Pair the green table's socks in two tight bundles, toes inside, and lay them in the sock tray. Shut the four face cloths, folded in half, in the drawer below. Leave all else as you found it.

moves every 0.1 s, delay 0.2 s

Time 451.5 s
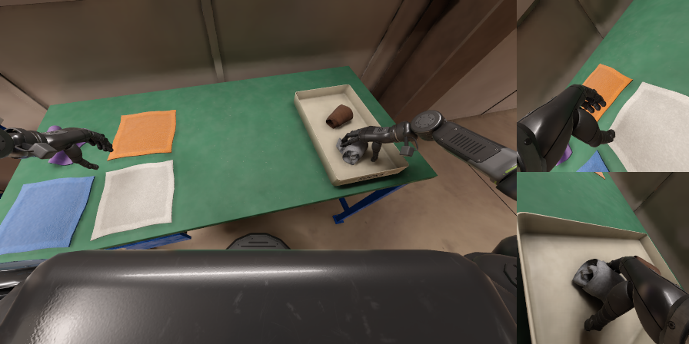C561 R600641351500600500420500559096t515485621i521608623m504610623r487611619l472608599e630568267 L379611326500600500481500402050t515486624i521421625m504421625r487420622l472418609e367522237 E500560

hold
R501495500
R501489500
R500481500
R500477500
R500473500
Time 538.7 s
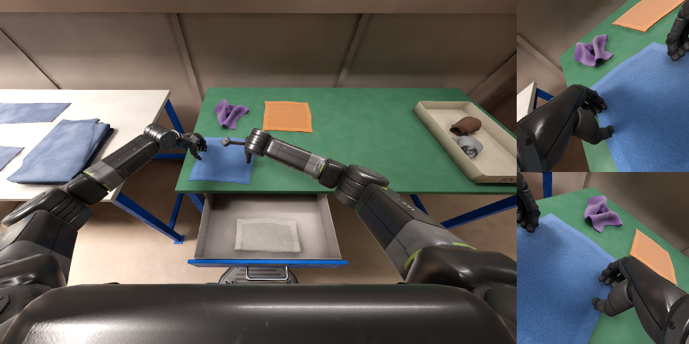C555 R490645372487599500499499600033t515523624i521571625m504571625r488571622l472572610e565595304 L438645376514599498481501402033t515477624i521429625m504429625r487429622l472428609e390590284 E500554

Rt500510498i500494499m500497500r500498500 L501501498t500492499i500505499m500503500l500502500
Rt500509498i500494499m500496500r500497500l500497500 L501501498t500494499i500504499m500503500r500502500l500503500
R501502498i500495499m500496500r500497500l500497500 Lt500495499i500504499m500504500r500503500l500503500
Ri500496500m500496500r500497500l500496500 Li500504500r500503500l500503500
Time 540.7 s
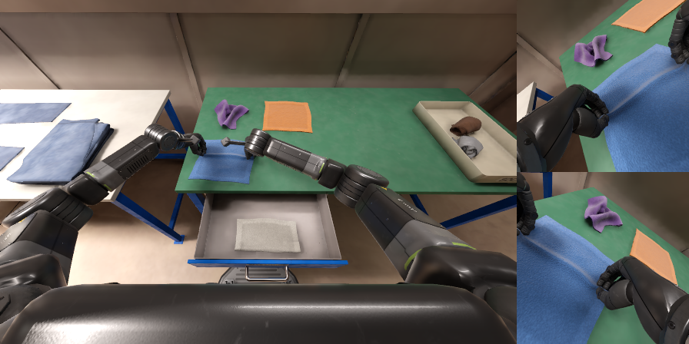C555 R490645372486599501499499600001t516543621i521559624m504559624r488557621l473559610e565595304 L439645376514599498481501402000t517456621i521441624m504441623r488442622l472440609e391590284 E500554

Rt503524488i499484494m500492497r500499500 Lt502478488i499516494m501507498
Rl500499500 Lt502477488r500502500l500502500
Rt503525487i499483493m500491497r500498500 Li498517494m500508497
Ri499482493l500498500
R502502498 Lt502476487m500508497r500501500l500501500
Rr500499500 Lt503475487i499518493m500508497r500502500l500501500
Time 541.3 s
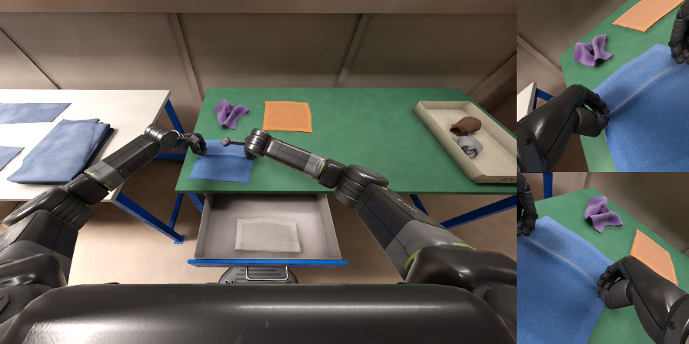C555 R490645372486599501499499600000t516543622i521559625m504558624r488555621l473557610e565595304 L439645376514599498481501402000t517456621i521442625m504442624r488445622l472443609e391590284 E500554

Rt503526487i499482493m501491497r500499500 Ll500501500
L499503498m501508497l500501500
Rt503526486r500499500l500499500 Lt503474486m501509496l500501500
Rt503527486i500481492m501490496r500498500
hold
R501501499 L499501499
R501498499t502527485l500499500 L499499498
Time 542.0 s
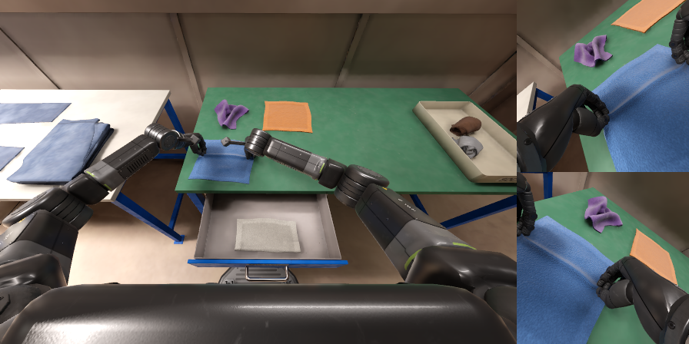C555 R490645371486599500499499600000t516543622i521559625m504557625r488553622l473555610e565595304 L439645376514599498480501402000t516456622i521442625m504443625r488447622l472445609e391590285 E500554

R501494499i496481492 L499494498i499519492r500501500
R501488498 L499489498
R501484498 L500484499l500501500
R501481499500500501500i501480492 L500482499
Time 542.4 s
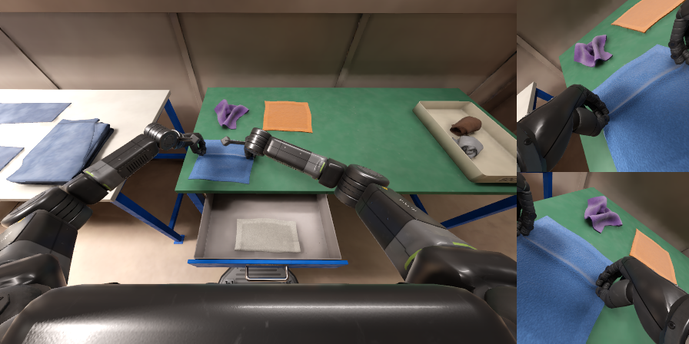C555 R490644371486599500499500600000t517543622i522559625m505557625r488552622l473554610e565595304 L439644376514599497481500402000t516455622i520442625m504443624r488447622l472445609e390589284 E500554

R502482499i501480492 L501481499
R501482499t503528485m500490496 L501481498
R501484499 L501483499499500500500
R501487499i500480492r500499500 L500488499
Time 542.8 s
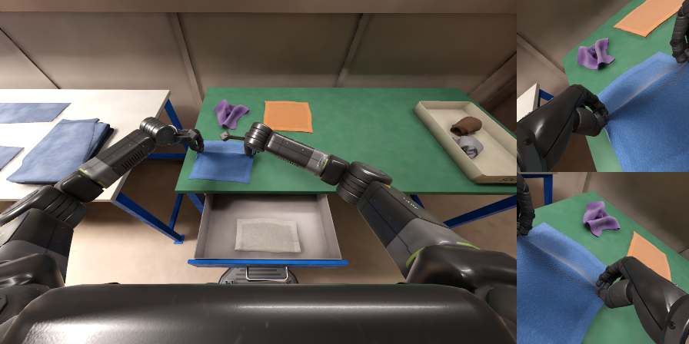C555 R490638371486599500499500600000t517543622i522558626m504557625r488552622l473554610e566593305 L438638376513599497481500402000t516455622i518442625m504443624r488448622l472446609e389587284 E500554

R501491499l500499500 L500491499
hold
Ri502479492
Rm501490495
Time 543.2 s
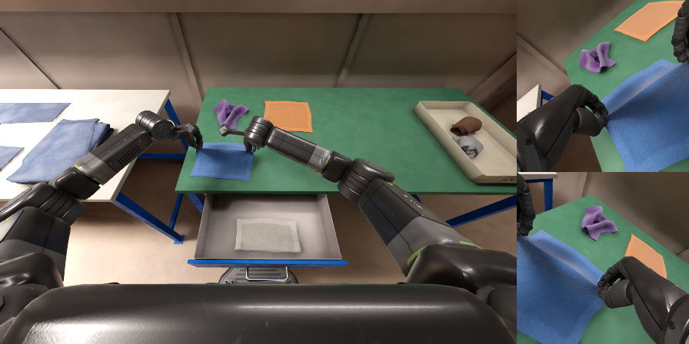C555 R490633371486599500499500600000t515543623i518558626m504556625r488551622l473553610e567592306 L439634375514599496481499402000t516455622i518442625m504443624r488448622l472446609e389586285 E500554

Rt503530484i498480491r500499500
Rt503520489i494490495m501491496l500499500
Rt503510494m500495498
Rt503510494
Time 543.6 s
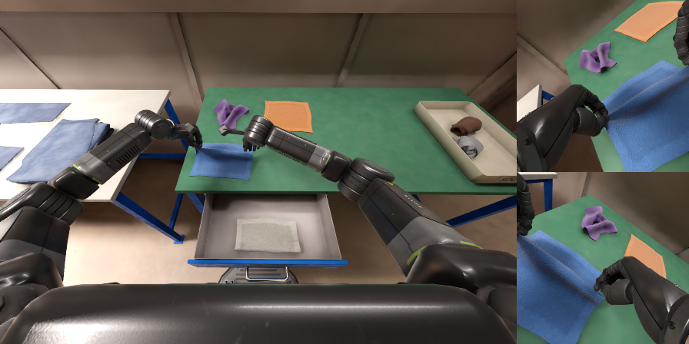C555 R490633371486599500499500600000t516560615i524545621m504551623r488551622l473553610e566592306 L438633375514599496481499402000t516455622i518442625m504443624r488448622l472446609e388585285 E500554

Ri497492496
Rr500501500l500501500
Ri498491496
hold
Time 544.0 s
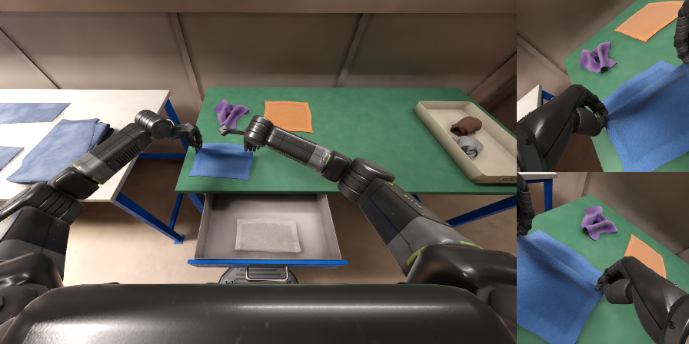C555 R490633371486599500499500600000t514560616i522547622m504551623r488550622l473552610e567592306 L438633375514599496481499402000t516455622i518442625m504443624r488448622l472446609e388585285 E500554

Rt503500500i500498498m500501500r499505501l498505501
Rt500476508i500514501m500513502r499518501l496516501
Rt498456510i502530502m500526503r500528501l498524500
Rt498456510i501531503m500527503r501520499l501520500
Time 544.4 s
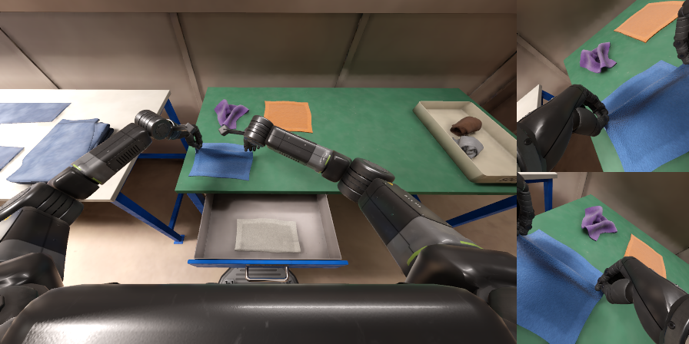C555 R490633371486599500499500600000t514560616i522548622m503552623r487554622l472556610e567592306 L438633375514599496481499402000t516455622i518442625m504443624r488448622l472446609e388585285 E500554

Ri502527504l501513499
Rt501483501i499511501m501507500r500505499l502507499
Rt501493499
Ri498502500
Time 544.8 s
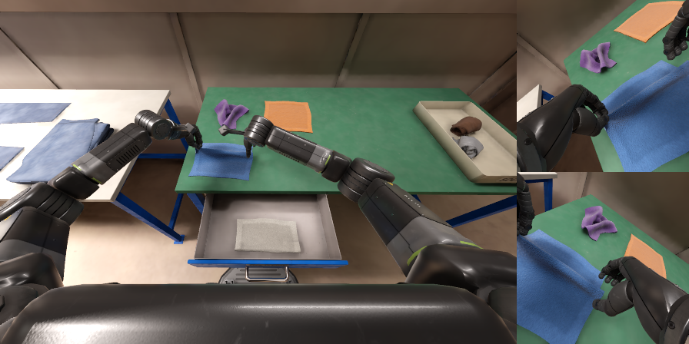C555 R490633371486599500499500600046t512517625i524578625m503579626r488578622l471580610e567592306 L438633375514599496481499402000t516455622i518442625m504443624r488448622l472446609e388585285 E500554

Rt501499499i499500500
hold
hold
R499502496t501501500i499499500m500500499
R498505493
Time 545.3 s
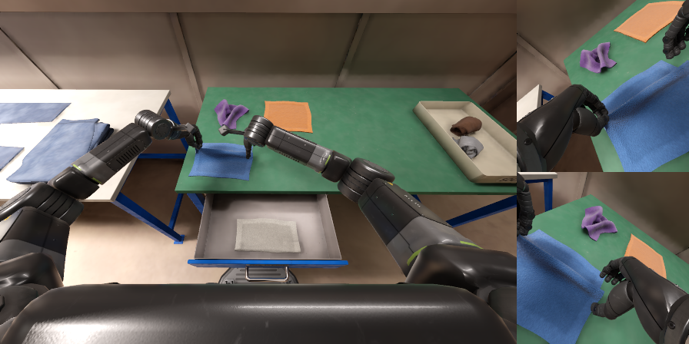C555 R490633371486599500499500600053t514513624i522581625m504580626r488581622l473583610e566592306 L438633375514599496481499402000t516455622i518442625m504443624r488448622l472446609e388585285 E500554

R497509491
R498512493
R499516495
R500519497
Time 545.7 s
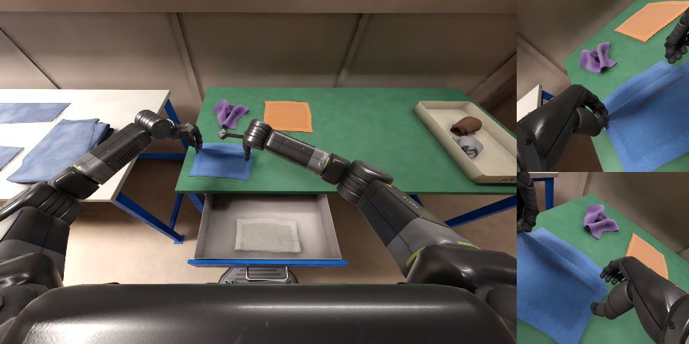C555 R489635369486599500499500600052t515513624i521580625m504580625r488581622l473583610e566593305 L438633375514599496481499402000t516455622i518442625m504443624r488448622l472446609e388585285 E500554

R501516499e498503499
R501513500500500500500
R501507500
hold
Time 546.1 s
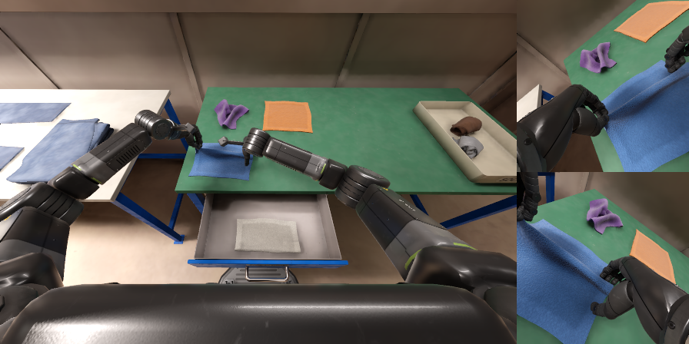C555 R489642368486599500499500600052t515513624i521580625m504580625r488581622l473583610e566595304 L438633375514599496481499402000t516455622i518442625m504443624r488448622l472446609e388585285 E500554

hold
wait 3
R501500499
R501501499
R500503499
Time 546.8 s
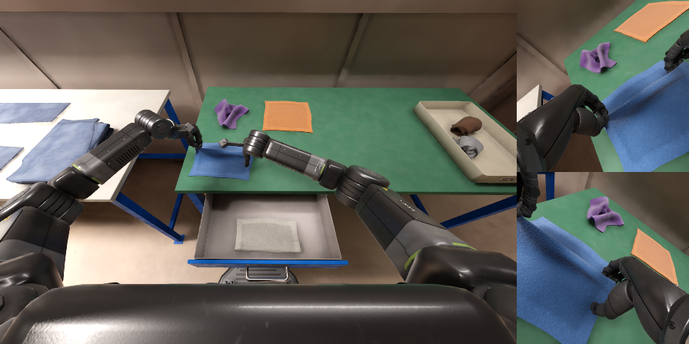C555 R489644368486599500499500600052t515513624i521580625m504580625r488581622l473583610e565596304 L438633375514599496481499402000t516455622i518442625m504443624r488448622l472446609e388585285 E500554

R500503499
R500503498
R500503498m500501501
hold
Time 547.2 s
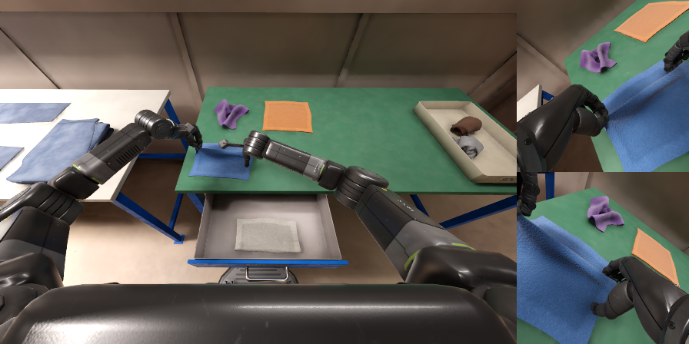C555 R489644368486599500499500600052t515513624i521580625m504580625r488581622l473583610e565596304 L438633375514599496481499402000t516455622i518442625m504443624r488448622l472446609e388585285 E500554

Rt501500500
hold
Rm500502501
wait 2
Rt500503500i500498500m500500501r500495500l500496500
R501502498t501510499i500495500m500498500r500494500l500494500
Rt501516498i500492500m500496500
Rt501515498i500492500m500495500r500497500l500497500
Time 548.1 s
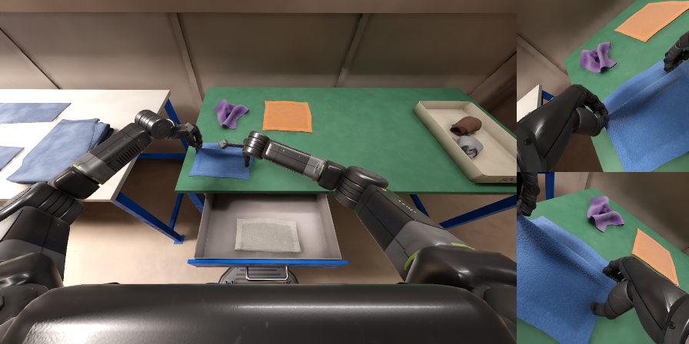C555 R488645369486599500499500600050t515514624i521579625m504579625r488578622l473580610e565596304 L438633376514599496481499402000t516455622i518442625m504443624r488448622l472446609e388585285 E500554

Rt501514498i500492499m500494500r500496500l500496500
R501502498t500506499m500494500r500494500l500495500
Rt499501500m500495500r500494500l500494500
Rt499497501i500499500m500497501r500495500l500495500
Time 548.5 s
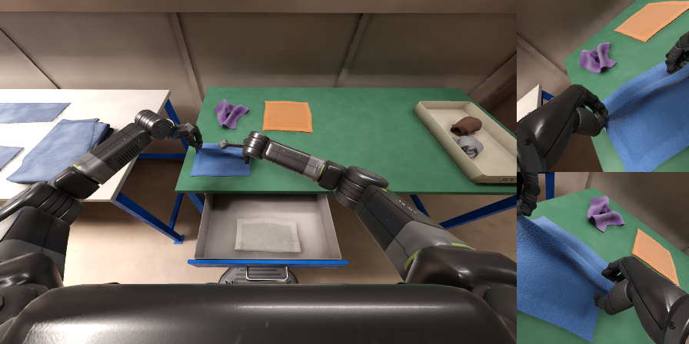C555 R489645368486599500499500600024t516532622i521569625m504574624r488573622l473574610e565596303 L438633375514599496481499402000t516455622i518442625m504443624r488448622l472446609e388585285 E500554

R501502498t499495502i500500501l500496500
R501503498r500497500
Rt500496501r500499500
R501503498t500496501i500501500r500502500l500502500
Rt500498501m500502501r500502500l500501500
Rt499496501m500499501r500503500l500503500
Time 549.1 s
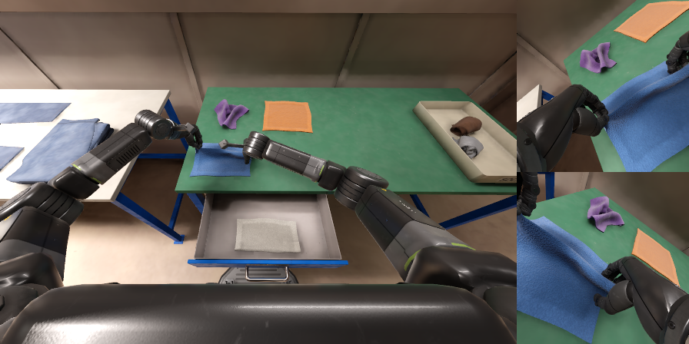C555 R488645369486599500499499600025t515529624i521568625m504570624r488566622l473568610e565596303 L438633375514599496481499402000t516455622i518442625m504443624r488448622l472446609e388585285 E500554

Rt499499500i500498500m500497501r500499500l499500500
R501502498
Rt500503499i500499500m500501500r500497500l500497500
Rt501511497i500497499m499500500
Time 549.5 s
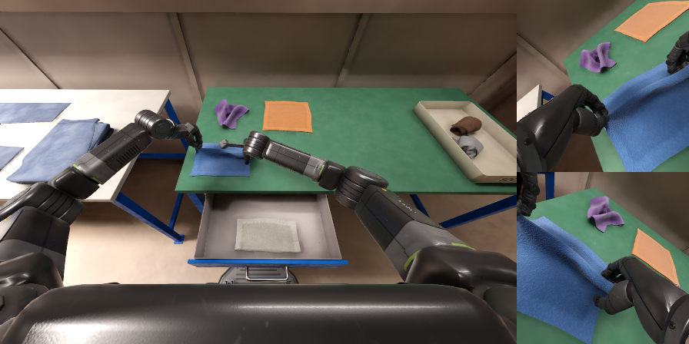C555 R488645369486599500499500600025t515528624i521568625m504568624r488568622l472570610e565596304 L438633376514599496481499402000t516455622i518442625m504443624r488448622l472446609e388585285 E500554

R501503498t501518495i500493498m500498499r500498500
Rm500498500
Rt502516494i499491498m500496500l500499500
Rm500496500r500499500l500498500
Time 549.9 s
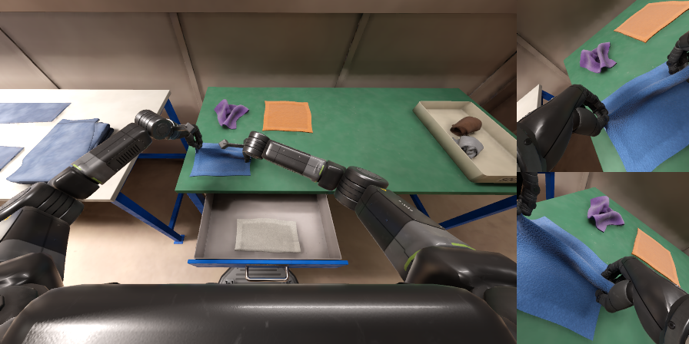C555 R489645368486599500499500600008t516541620i521563624m504566623r488565622l473567610e565596303 L438633375514599496481499402000t516455622i518442625m504443624r488448622l472446609e388585285 E500554

Rt502517492i499489496m500494499r500498500l500498500
Ri500488496r500498500l500497500
R500502498t503519491i500487496m500494499r500498500
R501503498i500486496r500498500l500498500
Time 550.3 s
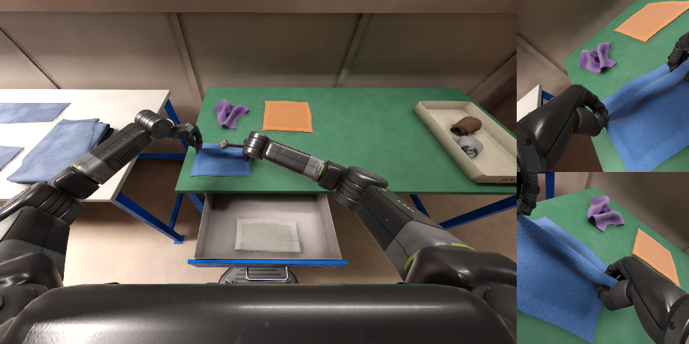C555 R489645368486599500499500600003t516545620i520561624m504563623r488563621l473565610e565596303 L438633375514599496481499402000t516455622i518442625m504443624r488448622l472446609e388585285 E500554

Rt503520490i499485495m500493499r500498500l500498500
Rr500498500
R501502498t503521489i500484494m500493498r500498500l500498500
hold
R501503498
Rt502522489r500499500
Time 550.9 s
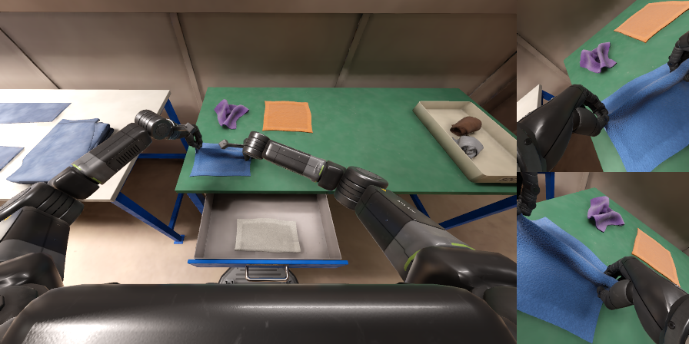C555 R488645369486599500499500600001t517545620i521561624m504562624r488559622l473561610e565596304 L438633376514599496481499402000t516455622i518442625m504443624r488448622l472446609e388585285 E500554

Rl500499500
R501502497m501493498
Ri498483494
Rm500492498r500499500
hold
Rt502522488l499499500
R501503498i499482494r500499500
Lt504475487l500499500
Ri500482493m501492497 Lt502487494i502509496m500501499r499493501l499493501
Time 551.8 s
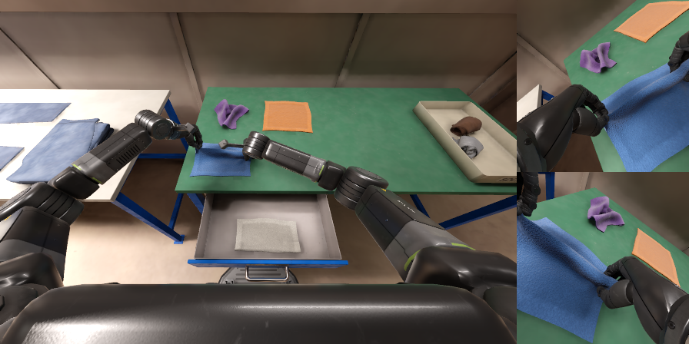C555 R488645368486599500499500600001t516545621i520561625m504561624r488557622l472559609e565596303 L438633376514599496481499402000t516455622i518442625m504443624r488448622l472446609e388585285 E500554

Rt503524487r500499500l500499500 Lt500512502i502492500m500487501r500483501l499484502
Rm501492497 Lt499530503i502480500m500481501r500472500l500475500
Lt499533502i501478500r501480499
Lt499521501i500486500m500488500r500489499l501490499
Li500495500r500497499l501495499
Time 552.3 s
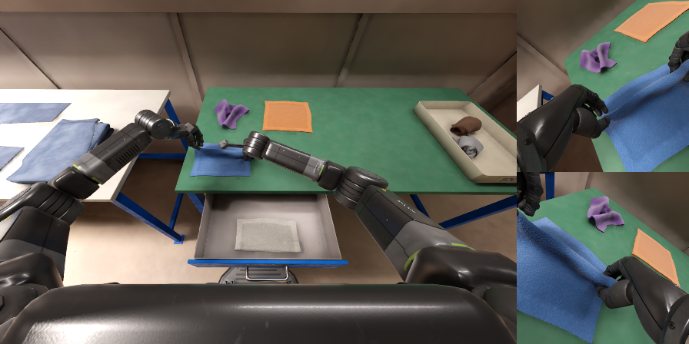C555 R488645369486599500499500600001t517545621i522561625m504561624r488556622l472558609e565596304 L438633376514599496481499402018t516466623i521434625m504432625r487431623l471430611e388585285 E500554

hold
hold
hold
hold
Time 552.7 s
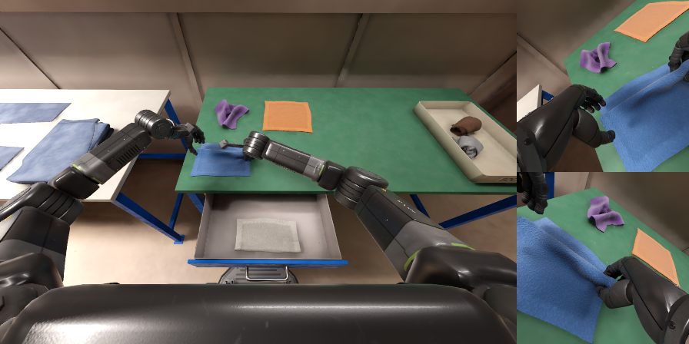C555 R488645369486599500499500600001t517545621i522561625m504561624r488556622l472558609e565596304 L438633376514599496481499402053t515487624i521419625m504420625r487420622l472417609e388585285 E500554

hold
L500501496
L499505493501500500500
L498510492
L498513494
L500516496
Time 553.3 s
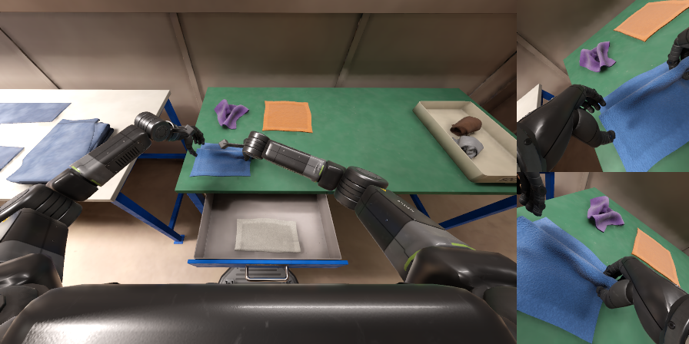C555 R488645369486599500499500600001t517545621i522561625m504561624r488556622l472558609e565596303 L438634374514599497481500402053t515487624i521419625m504420625r487420622l472417609e388586284 E500554

L500517498
L501516499
L501512499
L501507499
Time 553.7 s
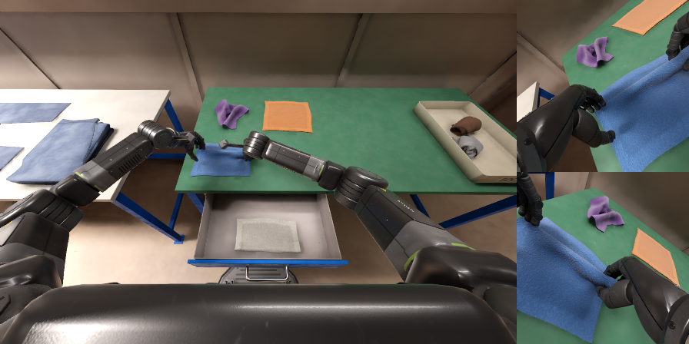C555 R488645369486599500499500600001t517545621i522561625m504561624r488556622l472558609e565596304 L437641373514599497481500402053t515487624i521419625m504420625r487420622l472417609e388588282 E500554

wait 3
L501501499i500501500
Lm501499500
L501502499
hold
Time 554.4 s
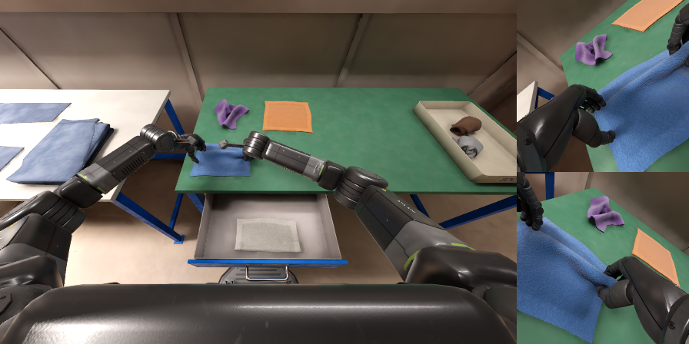C555 R488645369486599500499500600001t517545621i522561625m504561624r488556622l472558609e565596304 L437643373514599498481500402052t515487624i521420625m504420625r487420622l472417609e388589282 E500554

Lm500499501
L501502498
hold
hold
L501503498m500498501
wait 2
Li500499500
hold
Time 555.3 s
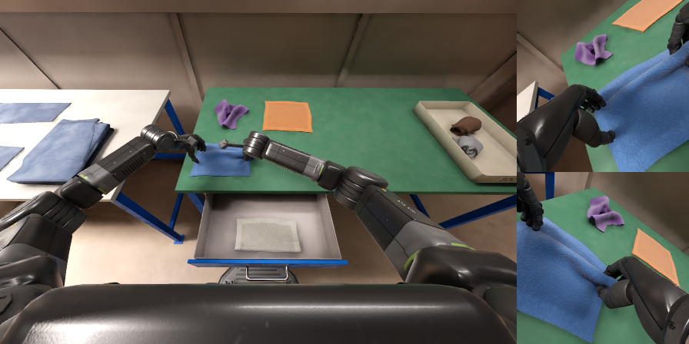C555 R488645369486599500499500600001t517545621i522561625m504561624r488556622l472558609e565596304 L437644374514599498481501402052t515487624i521420625m504420625r487420622l472417609e388589282 E500554

Lm499498501
hold
Lt500497500i500502500m500501501r500502500l500502500
Lt500495500r500506500l500506500
Lt500498500m500502500r500502500l500502500
Lt500495500i500503500r500504500l500504500
Lt501490499i500506500m500503500r500503500l500504500
L501502498t501500500i500501500m500500501r500501500l500501500
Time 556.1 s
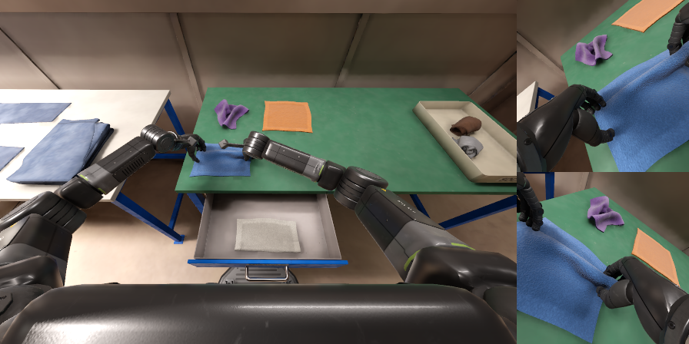C555 R488645369486599500499500600001t517545621i522561625m504561624r488556622l472558609e565596304 L437644374514599498481501402048t515484624i521421625m504421625r487423622l472421609e388589282 E500554

Lt500495499i500504499m500502500r500503500l500503500
Lt499502500i500502500m500501501r500501500l501500500
L501503498t500499500i500501500m500500501r500503500l500502500
Lt500493499i500504500m500501500l500502500
Lt500499500i500502500m500501500l500502500
Li500504500m500504500
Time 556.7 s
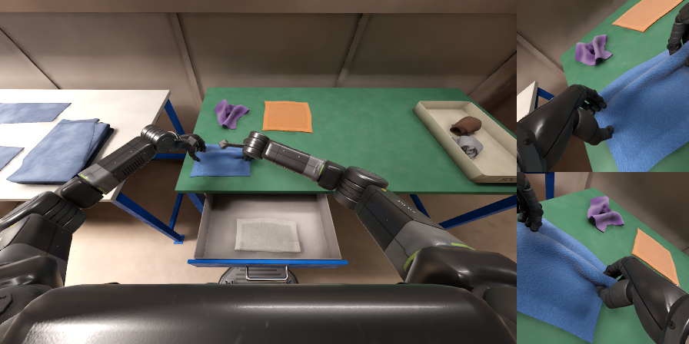C555 R488645369486599500499500600001t517545621i522561625m504561624r488556622l472558609e565596304 L438644374514599498481501402039t515479624i521425625m504424625r487427622l473425609e388589282 E500554

Lm500503501
Lm500503501
Lt500496500m500499501r500503500l500503500
Lt501490498i500505499m500501500
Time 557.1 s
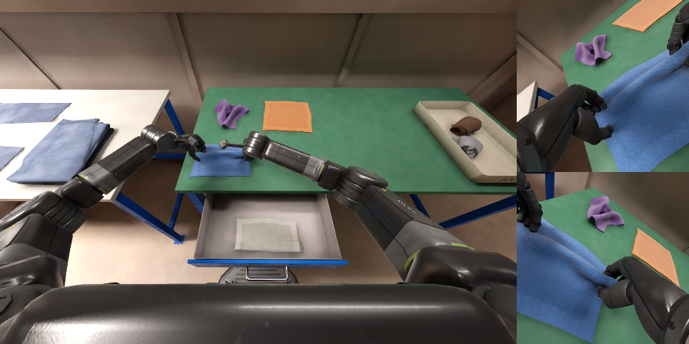C555 R488645369486599500499500600001t517545621i522561625m504561624r488556622l472558609e565596304 L438644374514599498481501402034t515477624i521428625m504427624r487428622l473427609e388590282 E500554

L500503498t500498500i500503500m500504501r500502500l500501500
Lt500498500m500501501r500503500l500502500
Lt499504501r500500499l500499500
Lt500501500m500499500r500502500l500502500
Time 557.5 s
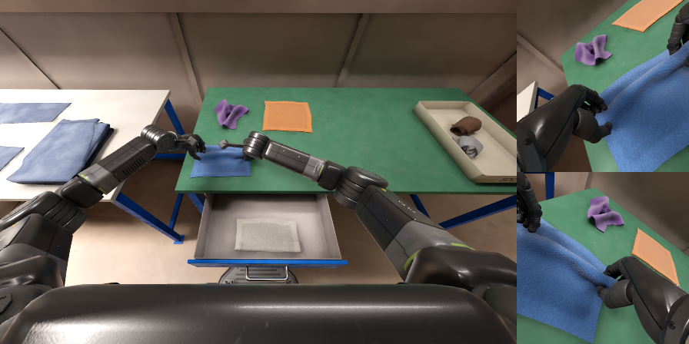C555 R488645369486599500499500600001t517545621i522561625m504561624r488556622l472558609e565596304 L438644374514599498481501402026t516471623i521431625m504429624r487431622l472429609e388590282 E500554

Lt500493499i500504499m500502500r500503500l500504500
Lt502483496i500509498m500504500
Lt503475491i499514496m500507499
Lt503475489i499515495m500508498r500503500l500502500
Li499512496m500507498r500503500l500503500
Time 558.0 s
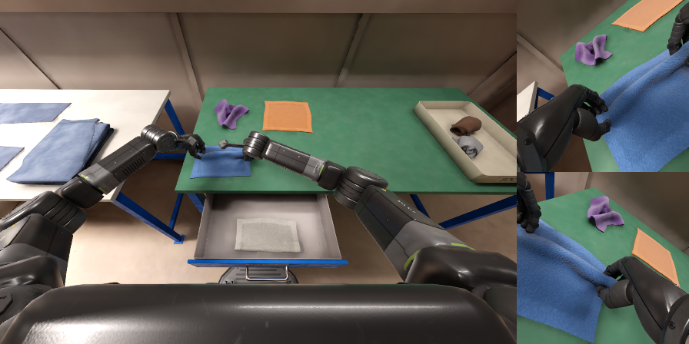C555 R488645369486599500499500600001t517545621i522561625m504561624r488556622l472558609e565596304 L438644374514599498481501402012t516462621i521437624m504433624r487435621l472433609e388590282 E500554

L501503498t501490496i500510497m500505499r500503500l500503500
Lt501492497r500503500l500503500
R501499499500500500500 L501499499500500500500t498518508i501494503m500496504r500499501l501500500
Lt499513506i500495502m500494503r500500501l500501500
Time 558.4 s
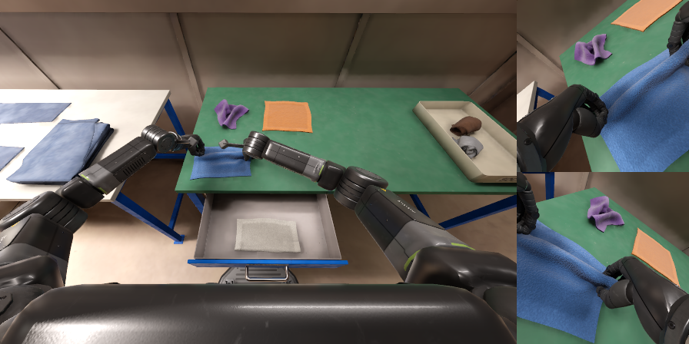C555 R488645369486599500499500600001t517545621i522561625m504561624r488556622l472558609e565596304 L438644374514599498481501402000t517449617i521442623m504441622r488439621l472436609e389590282 E500554

Rm500491497 Lt500500501i500502500m500498502r500501500l500502500
Ri498482493 Lt502481492i499511496m500503499r500503500l500503500
Lt503478490i499513495m500505499r500502500
Lt502485493i500508497
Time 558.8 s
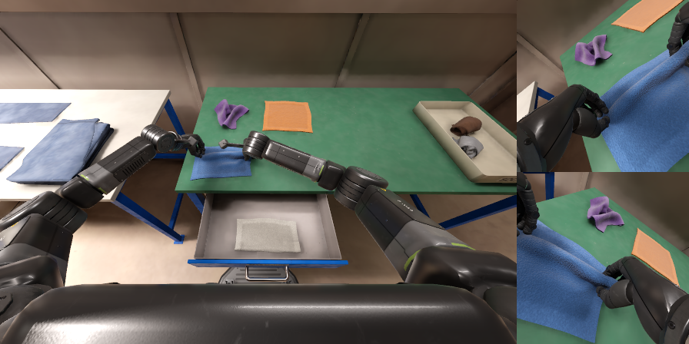C555 R488645369486599500499500600001t517545621i522561625m504561624r488556622l472558609e565596304 L438644374514599498481501402001t516457621i521441624m504440623r488440622l472438609e389590282 E500554

R501500499 Lt500518506i501496502m500497503r500498500l500499500
Lt500519506i500495502m499496503r500495500l500496500
Lm499495503r500495500
Lt500511502i500496501r500498500
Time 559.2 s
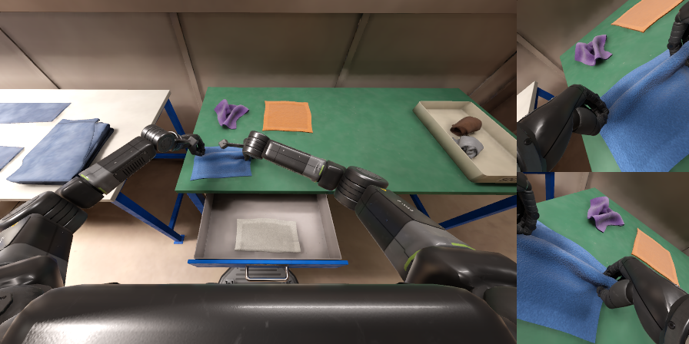C555 R488644369486599500499500600001t517545621i521561625m504561624r488556622l472558609e565596304 L438644374514599498481501402000t515455621i521442625m504442624r488441621l473439609e389590282 E500554

Lt500508501m500495502
Lm500494503
L500500499t500507500i500495500m500491502r500498500l500497500
L500498499m500490502r500497500
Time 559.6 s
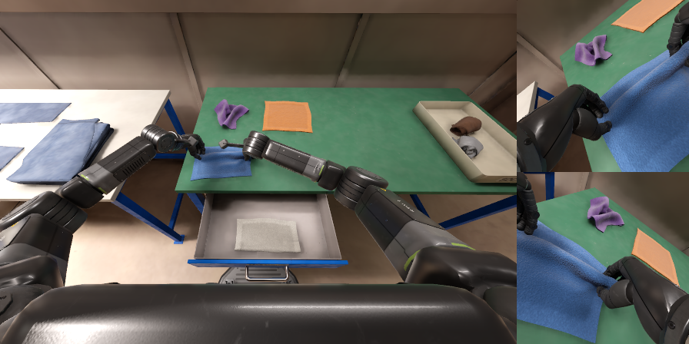C555 R488645369486599500499500600001t517545621i521561625m504561624r488556622l472558609e565596304 L438644374514599498481501402015t515470624i521438626m504441625r488438621l473436609e389590282 E500554

L500495499i500496500m500490502
R501499499 L501490499t500498500i500499500
R501498499 L501486499t500501500i500497500m500491501r500495500l500495500
R501497499 L501483499t500507500i500492500m500486499r500490500l500489500
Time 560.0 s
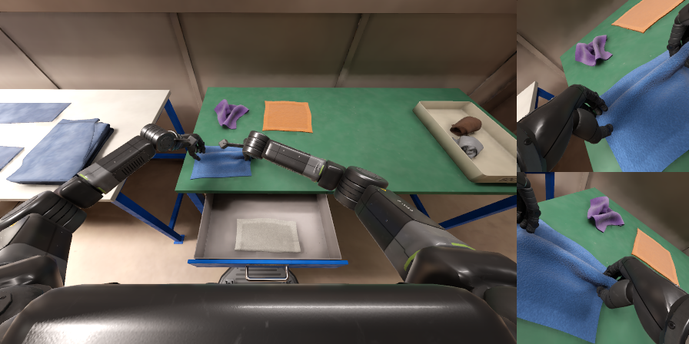C555 R488645369486599500499500600001t517545621i521561625m504561624r488556622l472558609e565596304 L438643373514599498481501402027t515475624i521433626m504432626r488435621l472433609e388589282 E500554

R501497499 L500482499t500513500i500487500r500486500l500485500
R501496499 L500480499t500512500i500488500r500488500l501490500
R501495499 L500480499i500493500m500499500l500494500
R501494499l500499500 L500482498l500497500
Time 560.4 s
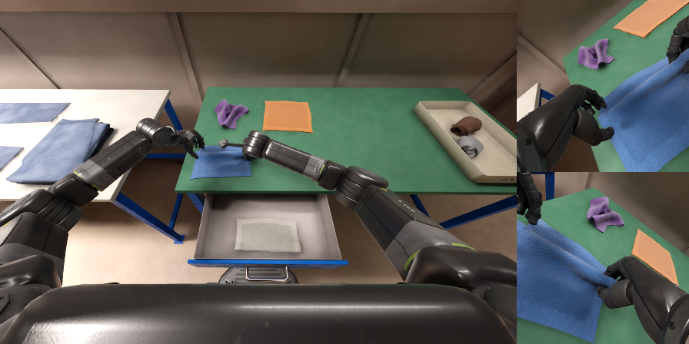C555 R488644368486599500499500600001t517545621i521561625m504561625r488556622l472558609e565596303 L438637373514599498481501402048t515483624i521423626m504418626r488423622l472420609e387587282 E500554

R501494499 L500485498
R501493499 L501489498r500499500
R501491500 L501492499
R501488500
